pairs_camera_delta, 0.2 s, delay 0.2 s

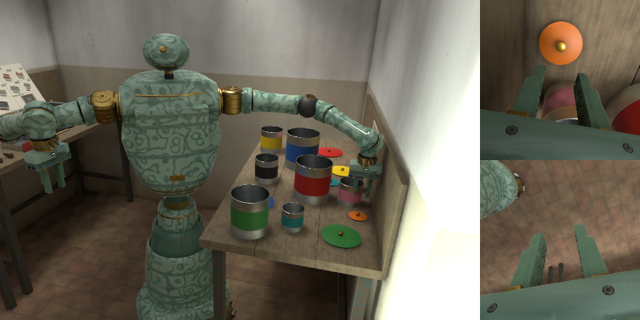R -547 77 998, -1 92 39, -41 35 -84, 33. L 461 123 1279, -1 92 39, -94 -14 31, 33. Base. Camera 1537, 1 -92 -39

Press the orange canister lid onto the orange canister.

R: position x=+1 y=+0 z=+0 | L: position x=-3 y=+42 z=+7 rotation rx=-0.2 ry=+0.1 rz=+0.0 | base forward=+0 left=+0 turn_left=+0.0
